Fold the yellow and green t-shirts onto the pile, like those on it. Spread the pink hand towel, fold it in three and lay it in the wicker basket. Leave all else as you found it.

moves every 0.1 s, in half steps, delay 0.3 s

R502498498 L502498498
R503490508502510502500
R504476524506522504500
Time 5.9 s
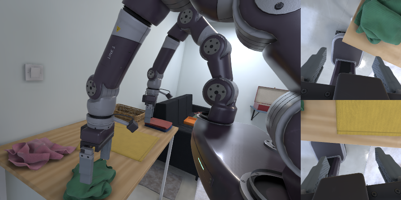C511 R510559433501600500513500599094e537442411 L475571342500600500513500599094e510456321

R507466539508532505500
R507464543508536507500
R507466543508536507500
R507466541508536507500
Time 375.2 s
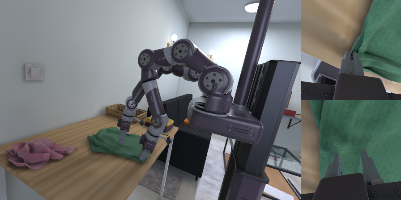C511 R479600448489599498494501600040e522482455 L508607416477596515503486599003e502486420

R572468559501520492500
R574470559501520492500
R580490558501520490500
R588512556499522488500
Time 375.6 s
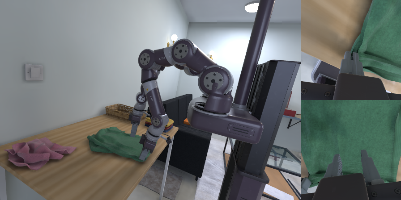C511 R494594460493600500507501600040e525470462 L508606416477596515503486599003e502485420

R592524555499524486500
R592526555499526486500
R592528555501526486500
R587526550501522488500
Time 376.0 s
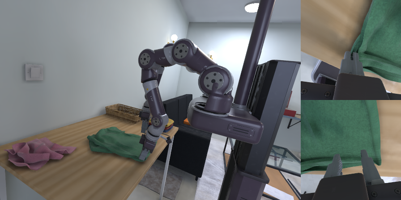C511 R511593471501600499522500598040e526468472 L508606416477596515503486599003e502485420

R558514530501514492500
R524504508
hold
hold
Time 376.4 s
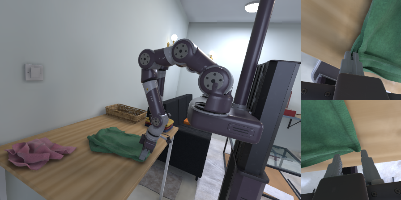C511 R529599482510599498538498593040e526472482 L508606416477596515503486599003e502485420

R500498498
hold
R500500500500492502500
R500502500498478502500
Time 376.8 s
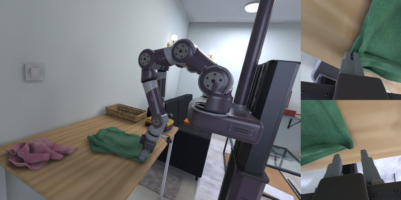C511 R530599482511599498539498592040e526472482 L508606416477596515503486599003e502485420

R502502498498466502500
R502504498498462502500
R502504498500460502500
R502504498500460502500
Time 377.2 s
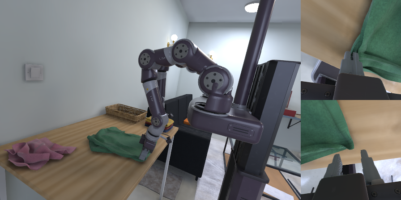C511 R530600482510599498529499596040e526473482 L508606416477596515503486599003e502485420

R502502498500462502500
R502502498500462502500
R502504498500462502500
R502504498500462502500
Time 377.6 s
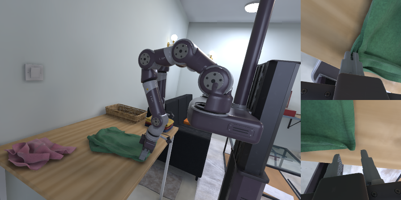C511 R530601482509600498501501600040e528474481 L508606416477596515503486599003e502485420

R502504498498462502500
R500504498498462502500
R502504498498462502500
R502502498498462504500
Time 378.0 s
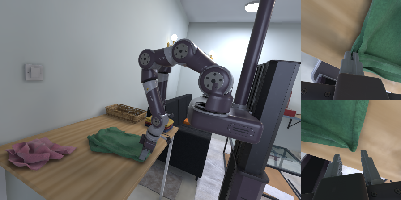C511 R529602482508600500474502596040e531475480 L508606416477596515503486599003e502485420

R502502498498462504500
R500504498498462502500
R500504498498462502500
R500504498498462502500
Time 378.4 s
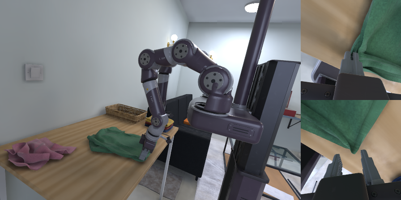C511 R529603481506600500448503585040e533476479 L508606416477596515503486599003e502485420

R502504498498462502500
R502502498498462502500
R502502498498462502500
R500504498498462504500
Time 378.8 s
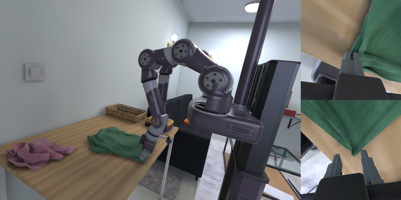C511 R529604481505600500427504568040e533477479 L508606416477596515503486599003e502485420

R502512498498472504500
R502524498500486504500
R502532498502496504500
R502536498502500504500
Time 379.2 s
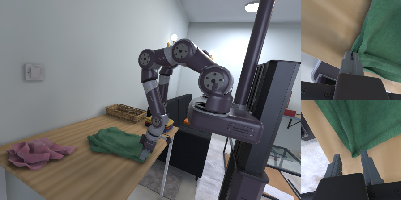C511 R529605481503600499411503545040e534479479 L508606416477596515503486599003e502485420

R502528498
R502514498500500502500
R502502500500500502500
hold
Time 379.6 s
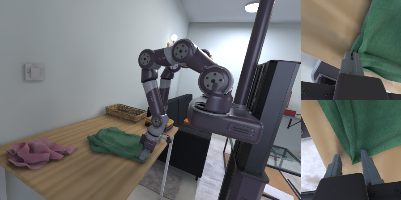C511 R529612481501600500409501542040e537486478 L508606416477596515503486599003e502485420

hold
hold
hold
hold
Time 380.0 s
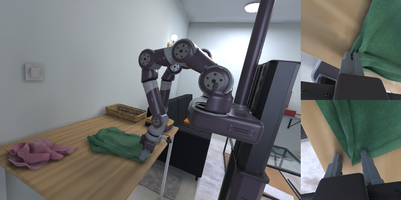C511 R529613481500600500409500542040e538486478 L508606416477596515503486599003e502486420

R502502498500500500495
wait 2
R504502500500500498495
hold
R504502498500500500495
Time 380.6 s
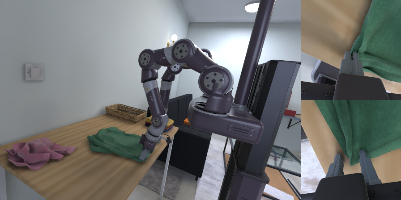C511 R529613481499600500409499542035e539486478 L508606416477596515503486599003e502485420

hold
R504502500500500498495
hold
R506502498500500498495
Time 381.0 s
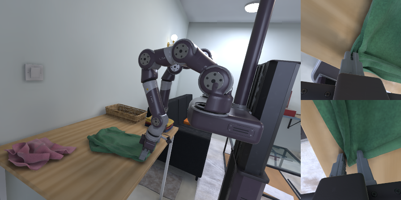C511 R529613481499600500409499542025e539486478 L508606416477596515503486599003e502485420

hold
R506502498498502500495
hold
R504502500500500500497
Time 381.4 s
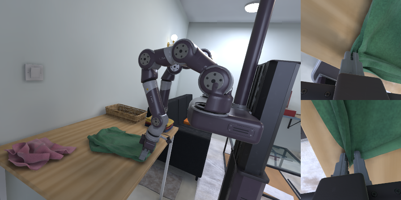C511 R529613481500600501409500542015e539486478 L508607416477596515503486599003e502485420

hold
R504502498500500498497
hold
R504502500
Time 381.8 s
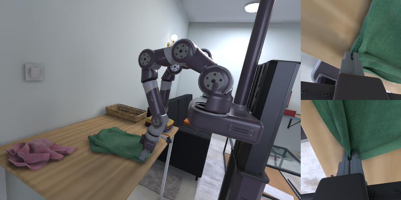C511 R529612481499600500409499542006e539486478 L508606416477596515503486599003e502485420

hold
hold
R504502500500500500504
hold
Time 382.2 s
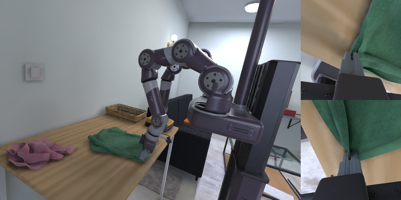C511 R529612481500600500409500542003e538486478 L508606416477596515503486599003e502485420

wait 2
R506466504 L494468506498500498500
R507430509 L483436511
R509408511 L479420513496500496500
R509408511 L479422513
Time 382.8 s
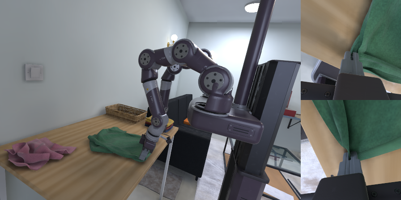C511 R529612481500600500409500542003e539484479 L508606416477596514503486599003e502483420

R491406515502500504500 L471420514
R470406520503500510500 L463418517500500502500
R462406523505502512500 L457416519502500504500
R462408523505502512500 L459416519502500504500
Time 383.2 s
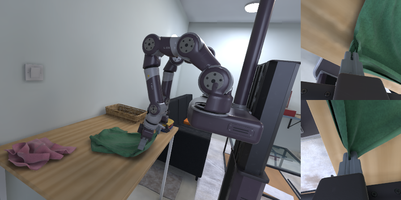C511 R530594483499600500409499542003e540465480 L503590419479597513503488599003e506463417

R466416522503500512500 L465424516502500504500
R468426520503500510500 L469436514502500504500
R473434518503500508500 L471444512
R479448515503500508500 L475454510502500502500
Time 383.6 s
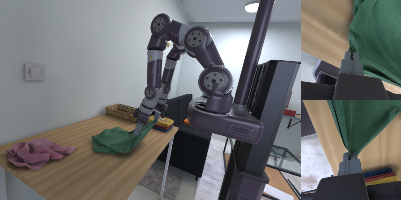C511 R522575488490599503410489542003e544448482 L494573423476596514504487599003e514446411

R483458511502500506500 L483464507
R485462509502500506500e520476497 L488468505500500502500e515480491
R485462509e526482498 L485470507
R487464507500500506500 L487470507500500502500
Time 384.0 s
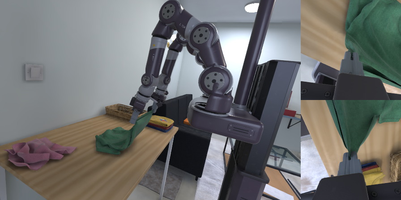C511 R516563491484599505411483542003e546439482 L488562425475596515504485599003e518439408

R479448509501500508500 L477454510504500506500
R465436516503500512500 L467440516505500508500
R457428519505500514500 L457428519505500510500
R454428521505500516500 L455426519505500512500
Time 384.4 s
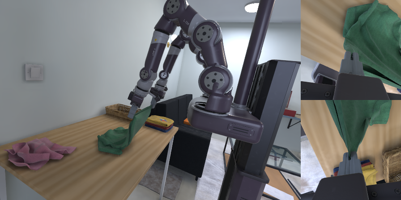C511 R513556493480598506411479542003e552435481 L485556426473595515504485599003e523435405

R457428519505500516500 L457428517505500512500
R457424519507500517500 L455426519505500512500
R455422519507500517500 L454424521505500512500
R452422521505500516500 L452422521507500513500
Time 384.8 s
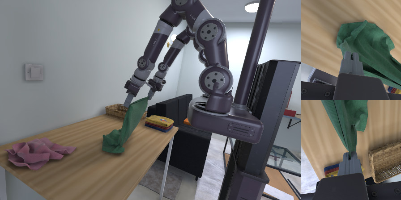C511 R504542497470595509414469541003e560429480 L476542430466592519505482598003e529429401

R452422521505500518500 L453422519507500513500
R452422521507500519500 L452422521507500513500
R452424521507500519500 L452424521507500515500
R448428522508502523500 L448428524509500519500
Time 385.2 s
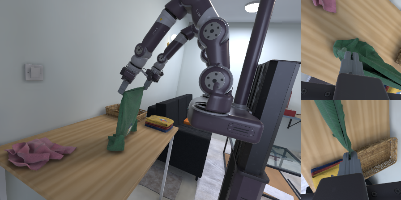C511 R494526501459591512418458539003e566425479 L466526434458588523507478597003e534426398

R444434526508502525500 L444434526511498521500
R440436526510500525500 L440436526510498523500
R440436526510500527500 L440436526510500523500
R442434524510500527500 L442436526512500523500
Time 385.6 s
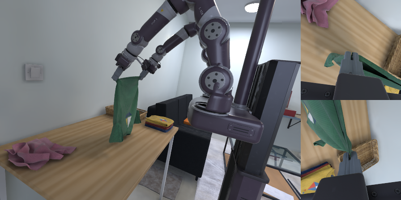C511 R483511506447583517425445537003e569424478 L455511439449582527509474596003e535424397

R444434524508500527500 L444434526512500523500
R444434524510500527500 L444432526512500523500
R438444528510500527500 L438442528510500523500
R425460533510500525500 L425460533510500523500
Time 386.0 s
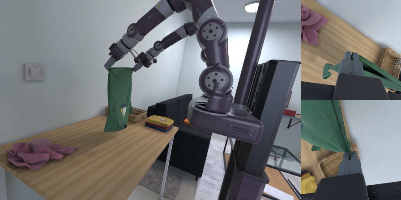C511 R470498511433571522436430533003e567425479 L442498445437570532513468594003e533425397

R415474536508502525500 L417476536510500523500
R413480538508502525500 L413482538512500523500
R423484533508502523500 L423484533511500521500
R444490524507500517500 L444490524507500517500
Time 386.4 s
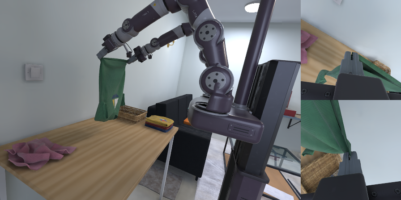C511 R456488517422557526450418528003e560429482 L427488451427558537518465592003e526429401

R461494517505500510500 L459494517505500512500
R465496516503500508500 L465496516505500510500e469536514
R465498516503500508500e479524509 L465498516503498508500e471542514
R463500517503500508500 L463500517503498508500e469540516
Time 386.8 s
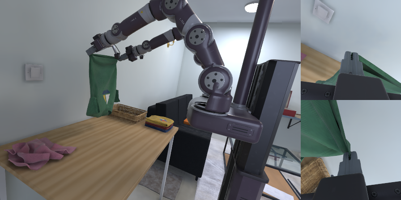C511 R440486524416546529461411525003e551436485 L412486457421546540523462590003e517436405

R469498514503500508500 L469498514504500506500e473530512
R485500507 L485500507e483520507
Le496508504
hold
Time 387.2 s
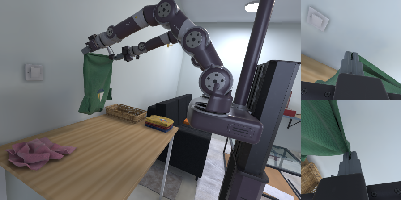C511 R432485527414541530465409523003e545443487 L404486461418540541525461589003e511443408

hold
L504500500500500500500
R500500500 L502500500
hold
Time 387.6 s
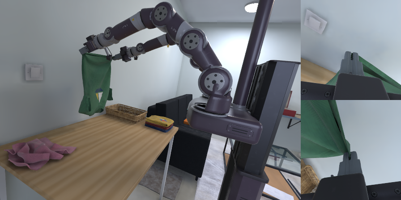C511 R431485528413539530467408522003e545443487 L403485461418539541525461588003e511444408

R502498498
hold
hold
hold
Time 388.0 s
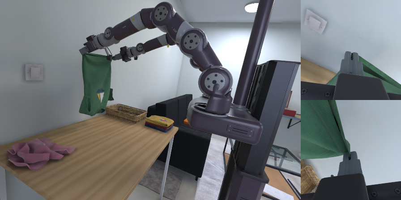C511 R431486528413539530466408522003e545443487 L402486461418539541525461588003e511444408

hold
L502498500
hold
hold
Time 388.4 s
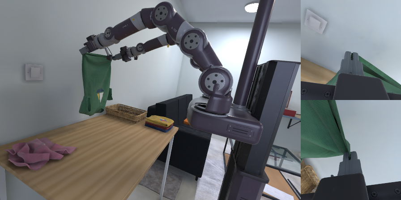C511 R431486528413539530467408522003e545443487 L403486461418539541525461588003e511444408

hold
hold
hold
hold
